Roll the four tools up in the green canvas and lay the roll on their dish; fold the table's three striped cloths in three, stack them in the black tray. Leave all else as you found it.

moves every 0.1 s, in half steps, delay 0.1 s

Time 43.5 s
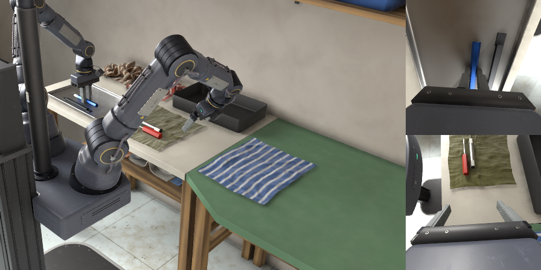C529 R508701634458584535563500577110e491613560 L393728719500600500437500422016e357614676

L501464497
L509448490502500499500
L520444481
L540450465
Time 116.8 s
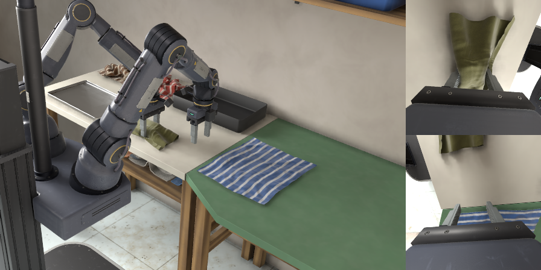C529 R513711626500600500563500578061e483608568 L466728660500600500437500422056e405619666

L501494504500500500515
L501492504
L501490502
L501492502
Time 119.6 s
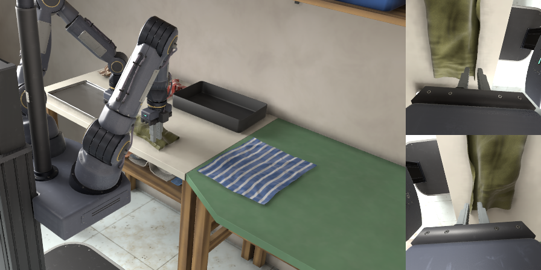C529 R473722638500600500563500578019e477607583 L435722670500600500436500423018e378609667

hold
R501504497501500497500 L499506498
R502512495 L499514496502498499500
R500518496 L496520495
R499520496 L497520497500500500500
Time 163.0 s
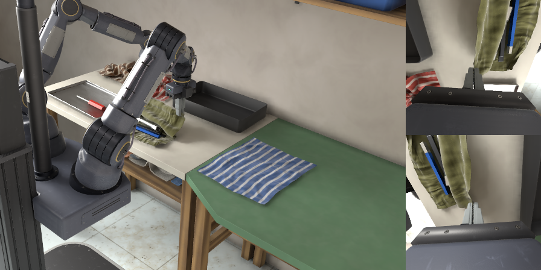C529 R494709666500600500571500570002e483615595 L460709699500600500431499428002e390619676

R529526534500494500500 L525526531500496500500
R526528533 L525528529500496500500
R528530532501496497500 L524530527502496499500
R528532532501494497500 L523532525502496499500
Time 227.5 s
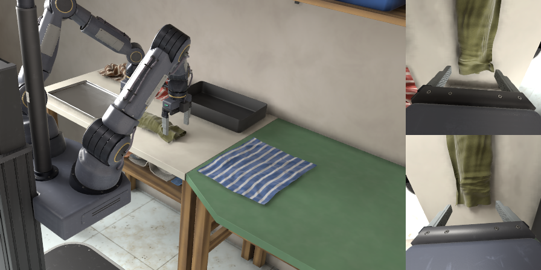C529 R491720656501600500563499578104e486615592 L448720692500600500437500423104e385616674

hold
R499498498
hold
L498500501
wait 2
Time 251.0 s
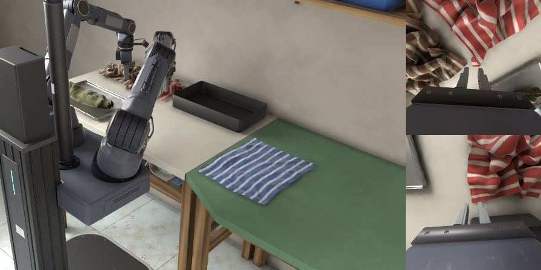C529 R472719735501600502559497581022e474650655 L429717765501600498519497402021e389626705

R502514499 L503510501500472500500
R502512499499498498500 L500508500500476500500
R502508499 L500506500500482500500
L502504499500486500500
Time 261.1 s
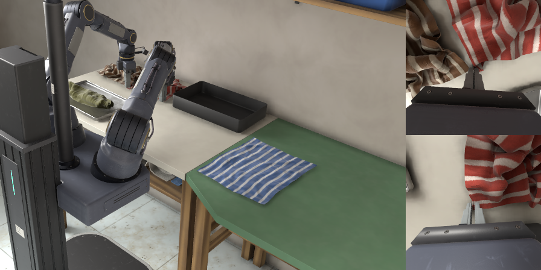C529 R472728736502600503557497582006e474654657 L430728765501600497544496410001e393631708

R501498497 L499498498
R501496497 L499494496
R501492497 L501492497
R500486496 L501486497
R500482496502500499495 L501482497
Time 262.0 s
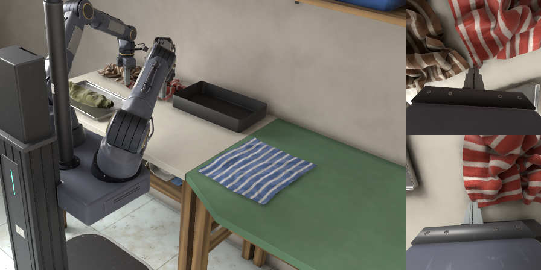C529 R472724736502600503557496582001e474652656 L430724765501600496544496410001e393629707

R501488497 L501486497
R499492496 L499492498
hold
hold
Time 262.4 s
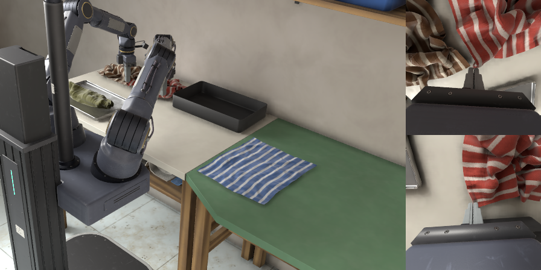C529 R472721736502600503557496582001e474651656 L430721765501600496544496410001e393628706

hold
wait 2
R501494497 L501494497502506499500
R501488497500502500500 L501486497502514499500
R499480496 L499480498504522499500
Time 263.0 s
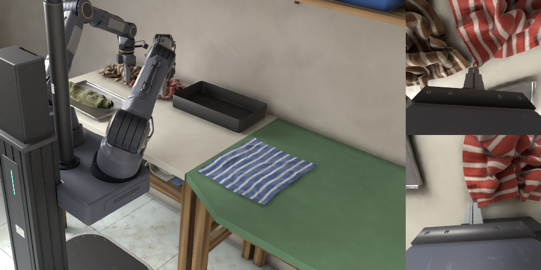C529 R472721736502600503557497582001e474651656 L430721765501600497543496410001e392628706

R498474494502502499500 L497476499504526499500
R498470494502502499500 L497470499504530500500
R500466494502504499500 L499466498506534500500
R500466494 L499464498506534500500
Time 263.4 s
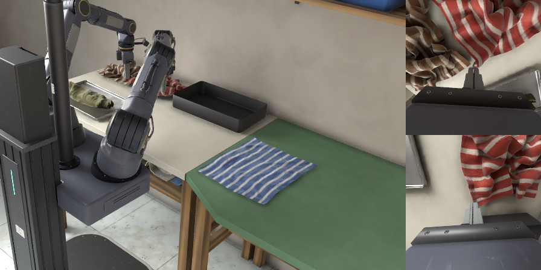C529 R472716735502600504558496581001e473649655 L430716765501600499525499403001e390626705

R499464492501504497500 L497462497506534500500
R499466492 L499464496506534500500
R500466494503502497500 L499466498506536500500
R500466494505502496500 L499466498508536499500
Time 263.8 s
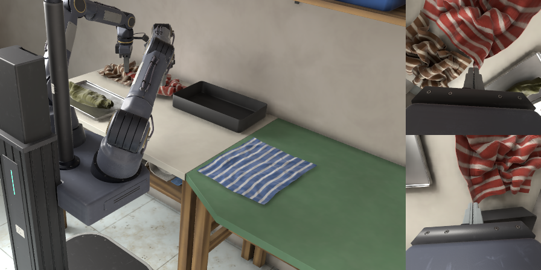C529 R472709734503600504560495580001e472645653 L430709765502600503500503400001e387622702

R499464492505502496500 L497466499507534497500
R499464492506502498500 L497464497507534497500
R499464492506502498500 L495464498508534499500
R499464492505502496500 L497462497508534499500
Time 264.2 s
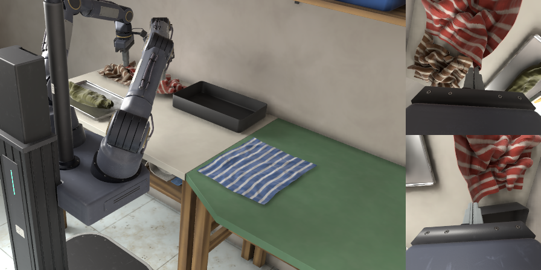C529 R471702733506600507561490579001e472640650 L429702765505600507474508404001e383619699

R498464490505502496500 L497464497508534499500
R496464491505502496500 L497464497508532499500
R498466490505502496500 L499468496506528500500
R499472492 L499472496504524499500
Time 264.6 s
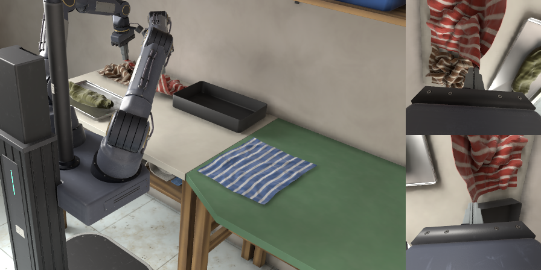C529 R471694732509599511562486577001e471634647 L428694765508599511452514414001e379617696

R500478494504500499500 L499476496504520499500
R500484496 L497482497504514499500
R500488494502502499500 L499486496503508501500
R500492496 L501492497502504499500
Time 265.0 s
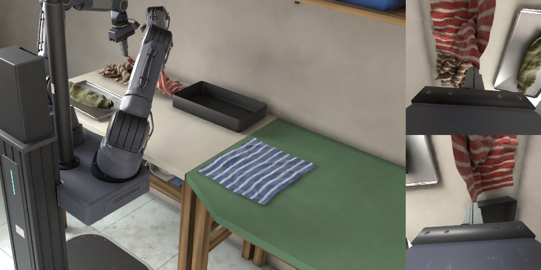C529 R471690731510599513562483577001e471631645 L428690765511599513440517422001e377615695

L501496497
L499498498500500500500
hold
hold
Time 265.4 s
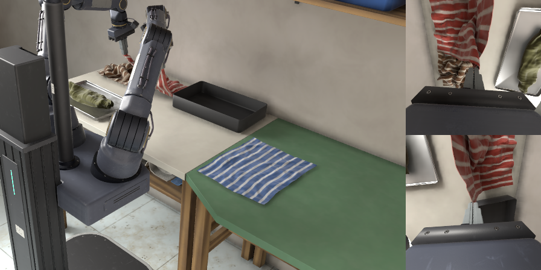C529 R471689731511599513563483576001e471631645 L428689765512598513438518423001e376615694

hold
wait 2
R498486494505500496500 L498484494505500496500
R496470491512500491500 L497468493512502491500
R495450487518498486500 L494450490516502487500
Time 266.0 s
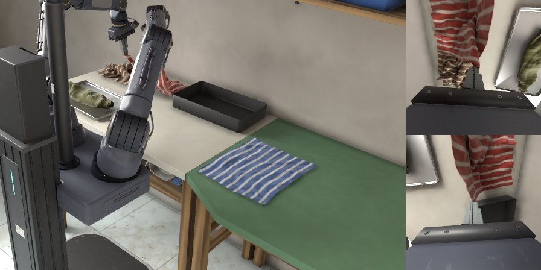C529 R471688731512598514562482576001e471630644 L428688765512598514438519423001e376615694

R496440484521500483500 L493440488520500486500
R493430483524500480500 L493430488525500481500
R495424483526500479500 L493424488528500478500
R495418483528500478500 L492420486530500477500
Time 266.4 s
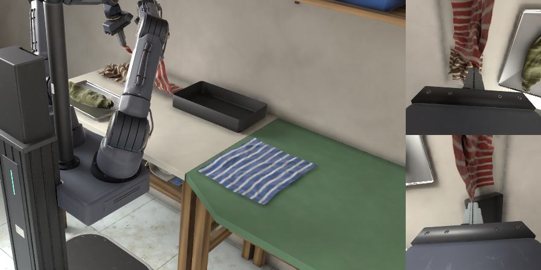C529 R470677729523593528559463572001e468619634 L426676763523593528441536428001e368609684

R498420484528500478500 L494420485528500478500
R498422484524500480500 L497420486524500480500
R501420480522500480500 L499420486523500482500
R503418480523500482500 L501418482521500483500
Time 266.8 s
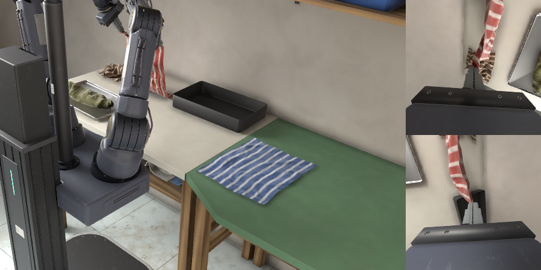C529 R469660725537581545551442563000e464610622 L425660761537581545449559437001e360604669

R506420476521500483500 L504418477521500483500
R513426473521500483500 L509426475523502482500
R520434468521500483500 L518434469523502482500
R536452460514500488500 L532452461514500488500
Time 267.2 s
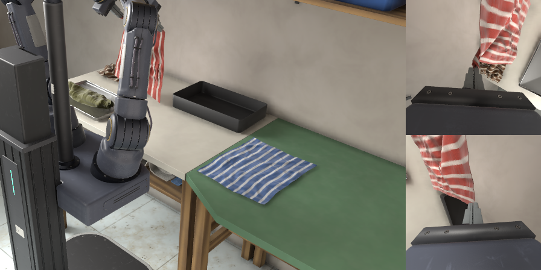C529 R470643721547567557542426552000e462604611 L426643757547567557457574448001e355602658

R550468452508500493500 L546468454
R559480448 L557480449503500497500
R560486446502500499500 L559484448
R560490446502500499500 L558488446504500499500
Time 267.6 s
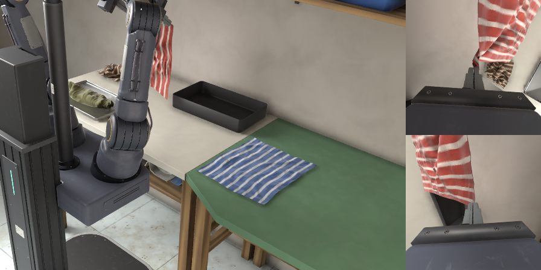C529 R479636712550560562537420547000e466600599 L435636748551560562462580453001e352602654

R560494446 L560494446
R559496448 L559498448
R560498450 L560500450
R560500450 L560500450498500501500
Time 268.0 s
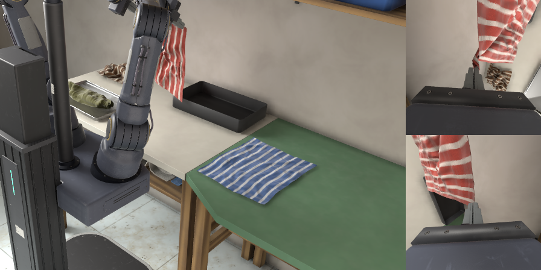C529 R492635701551559563537419546000e473599587 L447634737551559563462581455001e353602656

R562500449498502501500 L561500448
R556502452 L556502452
R549504457498500501500 L549504457498500501500
R537506464496500501500 L539506463496500501500
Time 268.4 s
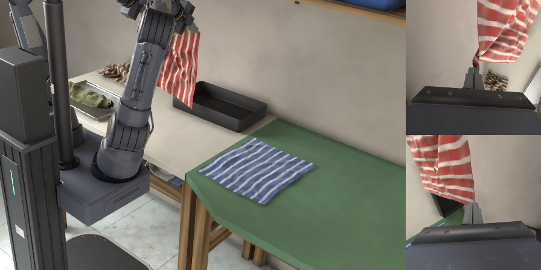C529 R505635691551560562538420547000e477600576 L460635727550560562462580454001e357603663

R529508471497500503500 L529508471496500501500
R521510477497500503500 L520510479497500503500
R513508484 L513510484
R505504491498500501500
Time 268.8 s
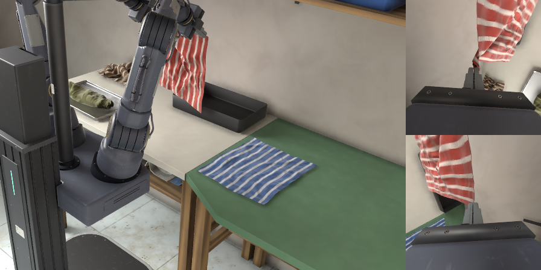C529 R512637685549562561539422548000e478601571 L467637721549562561461578452001e361603668

hold
hold
hold
hold
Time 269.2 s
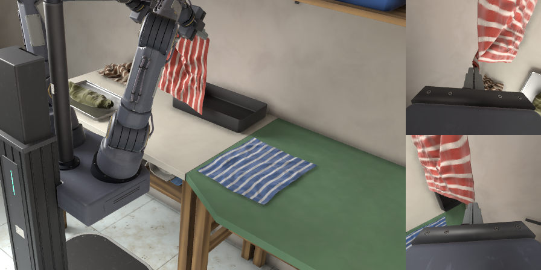C529 R512638684549563560539422549000e478601570 L468638720549563561460578452001e362603668

hold
hold
hold
R497500499
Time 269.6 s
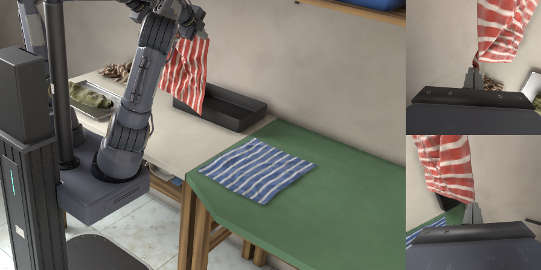C529 R512638684549563560539422549000e478601570 L468638720549563561460578452001e362603668

hold
hold
R499498498
hold
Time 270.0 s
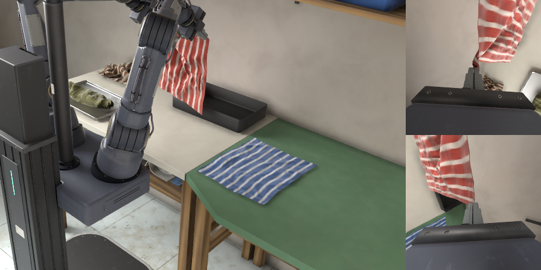C529 R512638684549563560539422549000e478601571 L467638720549563561460578452001e362603668

hold
hold
hold
hold
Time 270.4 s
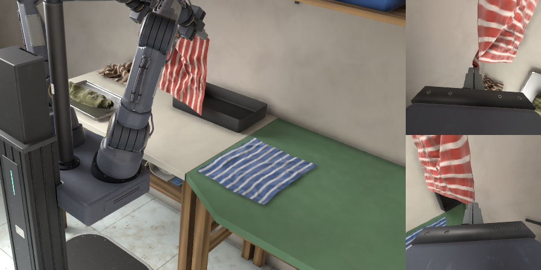C529 R512638684549563560539422549000e478601571 L468638720549563561460578452001e362603668

hold
hold
hold
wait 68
R500508496499500503500 L496508500496500501500
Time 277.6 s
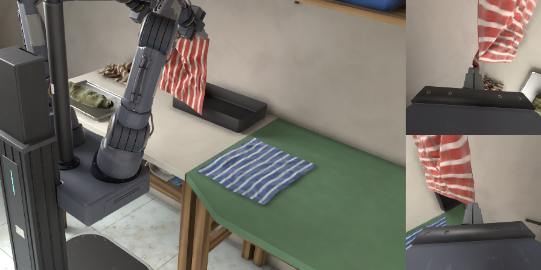C529 R512638684549563560539422549000e478601571 L468638720549563561460578452001e362603668

R500520496495500504500 L495520498495500504500
R501532493491502506500 L493532499491500506500
R499540492490502508500 L493540499490500506500
R494546485489500511500 L487548494487500510500
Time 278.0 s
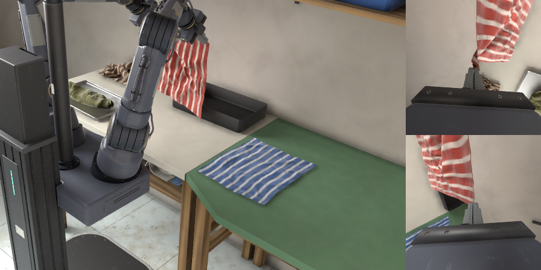C529 R513643683547567557542426552000e478601572 L467643720547567557458574448001e363603669

R490548480486500512500 L483548490486500512500
R484544472485500510500 L477542479486500512500
R478538466487500510500 L471538471487500512500
R473532459487500512500 L466532464487500512500
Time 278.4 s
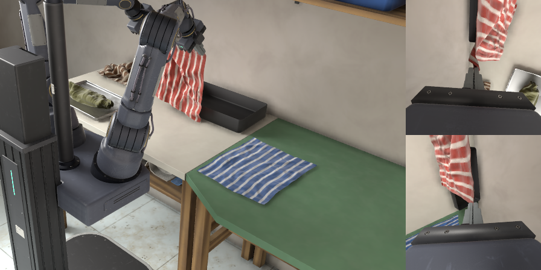C529 R510653679541576550548435559000e479601572 L463653717541576550452565441001e363603670

R472530457486500512500 L464530463486500512500
R472526457483500511500 L464526463486500512500
R470524456483500511500 L463522461486500512500
R467520455486502512500 L462520459486500512500
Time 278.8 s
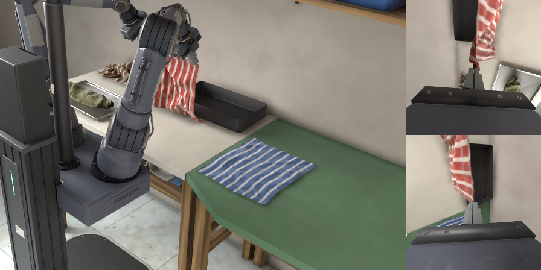C529 R504659671534584542553446565000e479601569 L456659710535584541447554435001e360603667

R469520454486502512500 L462522459486498512500
R469522454485500510500 L462522459486498512500
R470524456487500510500 L465524460487500512500
R471524460488500509500 L466522464489500511500
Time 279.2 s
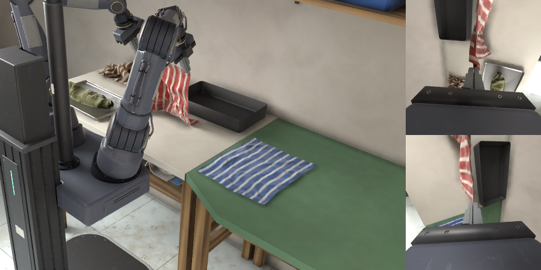C529 R497664662526591533557458570000e479602565 L449664701528591532443542430001e357603663

R473520465488502509500 L470522469489500511500
R477518470490502506500 L474518474491498510500
R482514477491500506500 L481514480494498507500
R488510481 L485510484495500504500
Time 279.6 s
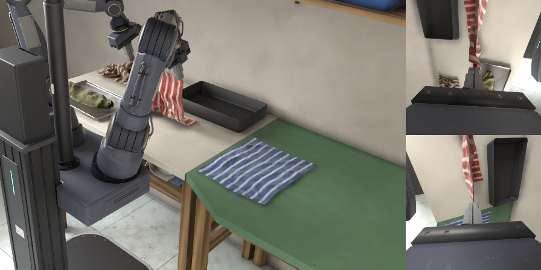C529 R492669656521594527560466573000e479602563 L444669695522594526440533427001e356602661

R492506486496500501500 L489506489497500503500
L491504493
hold
hold
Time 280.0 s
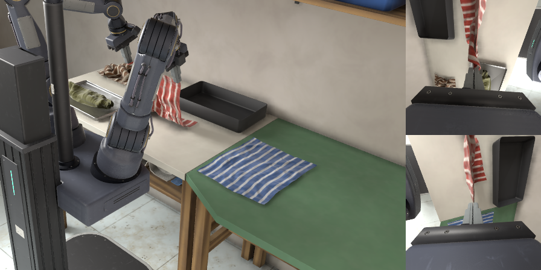C529 R490670654519595525560469574000e479602562 L442670693520595524440531426001e355602660

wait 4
R495510493496502501500 L494508496499500503500
R490522487494502502500 L489520489496500506500
R486532480493500503500 L484530483494500507500
R481538475491500506500 L482540477492500507500
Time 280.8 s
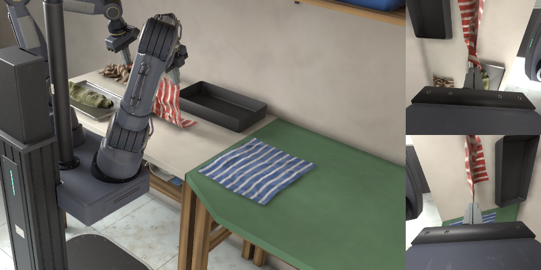C529 R489672652518596522561471574000e479602562 L441672691518596522439529426001e355602660

R478548472490500506500 L479548474492498507500
R475554471488500507500 L478554472491498510500
R475558471490500508500 L477556470491500510500
R477556470490500508500 L477556470490500508500
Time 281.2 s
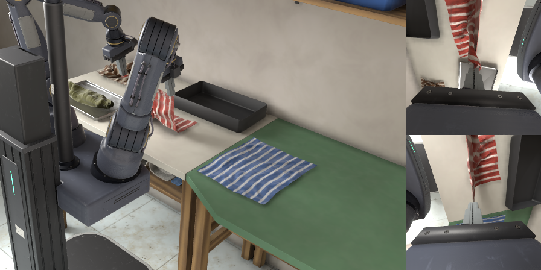C529 R485682647513598516562479576000e479602563 L437682686513598516438520424001e356603661

R477558470490500506500 L477558470492500507500
R476558473491500506500 L476558473492500507500
R479556474491500506500 L479556474491500506500
R478558472492500507500 L478558472491500506500
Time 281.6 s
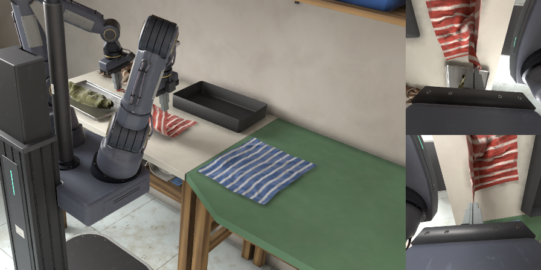C529 R480695642508599509563488577000e479601566 L432694681507599510437512423001e358603664

R479556474494500507500 L479556474492500507500
R479558474493502505500 L479558474494500507500
R479558474493502505500 L479558474493500505500
R479558474495500504500 L479558474495500504500e525510540
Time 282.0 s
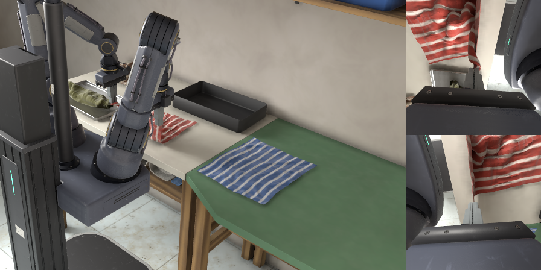C529 R475707636504600504563495577000e479601572 L428707675503600504437505423001e362603669

R480552478495500504500 L481554475495500504500
R484548481495500504500 L485548478495500504500
R488538486 L489538483
R490532487e492500533 L491532488
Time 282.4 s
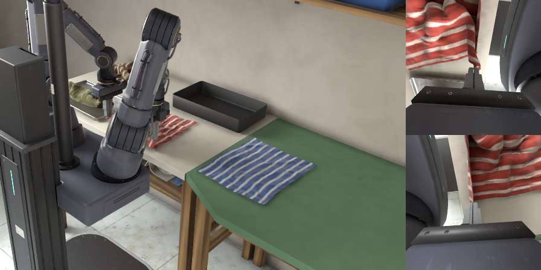C529 R472719632501600500564500577000e480601581 L424718670500600500437500422001e369606678

R494524490 L493524492
R496516495 L496516495
R497508497
L499502496
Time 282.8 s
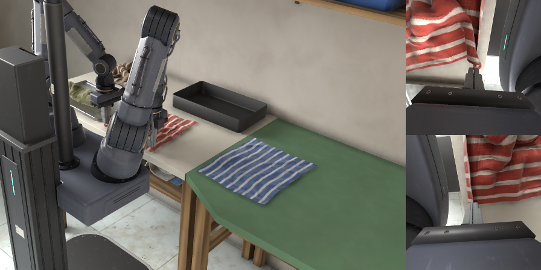C529 R470724630500600500564500577000e479601587 L423724669499600500437500422001e373607682

hold
hold
R500498500500498500521 L500500500499500498520
L502500499
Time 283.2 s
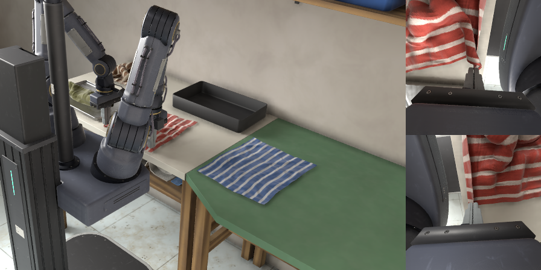C529 R470725630500600500564500577000e478601588 L423724668499600500437500422001e373607682

hold
hold
hold
hold
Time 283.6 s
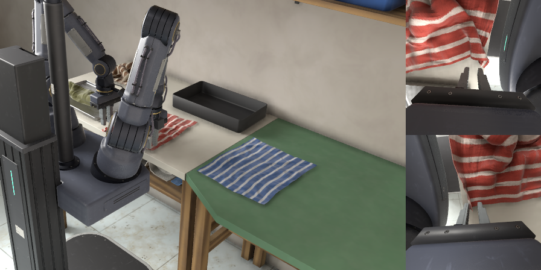C529 R470724630500600500563500578021e479601588 L423725668500600500437500422021e373607682

R499498498 L497498499
R501494497 L497494499
R501484497 L496482500
R501476497 L498474501
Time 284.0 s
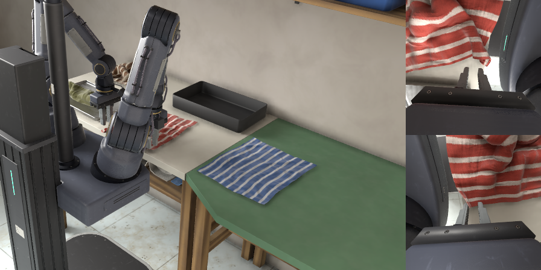C529 R470724630500600499563500578021e479601587 L423724669500600500437500422021e373607681

R500480496 L498482501
L497494499
hold
hold
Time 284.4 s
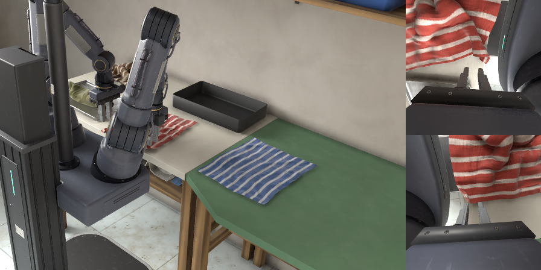C529 R471721630500600500563500578021e479600582 L423721669500600500437500422021e369606678

hold
R501482504 L503482501
R506466510 L507466506
R517460526500498500500 L514460518
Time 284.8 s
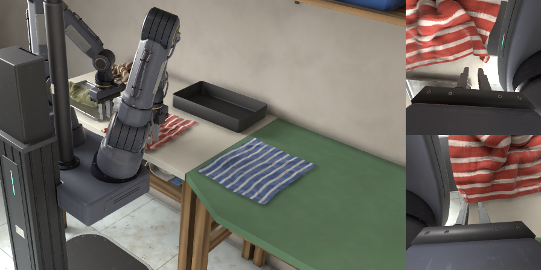C529 R471718631500600500563500578021e479600581 L423718669500600500437500422021e368605677

R526466543501496502500 L523466532500498500500
R538478562500494500500 L530478544500492500500
R545492575500492500500 L533492549500488500500
R548500582500490500500 L534500553500488500500
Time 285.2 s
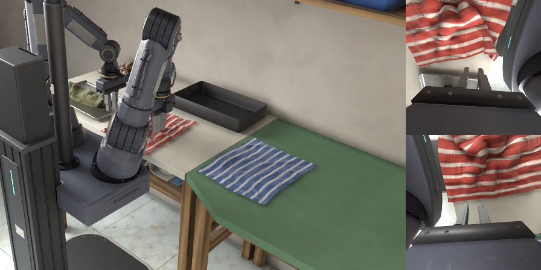C529 R477712641500600500560500580021e480601582 L428712677500600500440500420021e366605676

R548500582502490499500 L534500553500488500500
R547498580502492499500 L534498553500490500500
R547498580502492499500 L534498553502490499500
R547500580500492500500 L534500553502490499500
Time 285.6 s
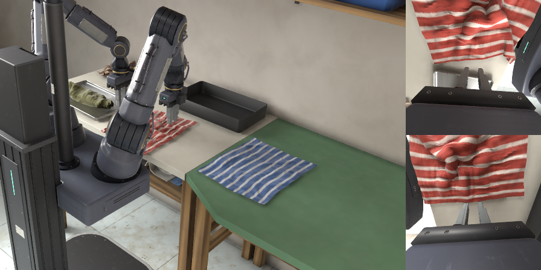C529 R488713659499600500555501583021e483604596 L436713688500600499446499416021e372608683

R549500579500492500500 L536500552500490500500
R551500579502490499500 L538500556500490500500
R549502575502488499500 L538500556500488500500
R544512566500488500500 L537510554500488500500
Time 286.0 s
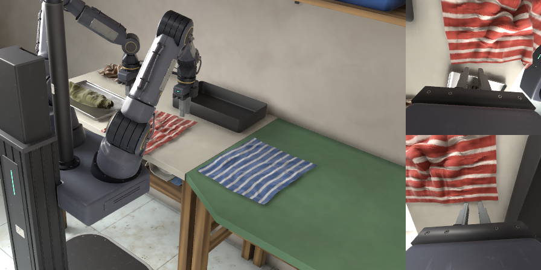C529 R499713676499600500549501587021e488610610 L444713700500600499453499412021e378612690

R538522556498488501500 L534524547498488501500
R530528542498490501500 L526530537498490501500
R521530530498492501500e508532542 L519530527498494501500
R512526519498492501500 L512524519498494501500
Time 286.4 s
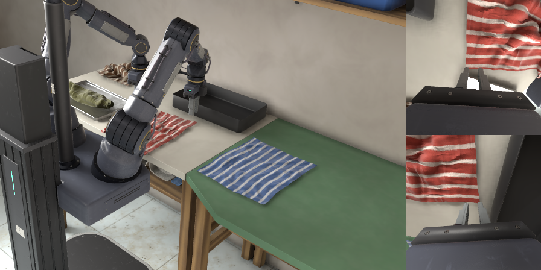C529 R506718687498600498542503591021e492618621 L451718710499600497460497408021e385617697

R507518512 L510518513
R506510504500498500500 L504510505500498500500
R502502499
hold
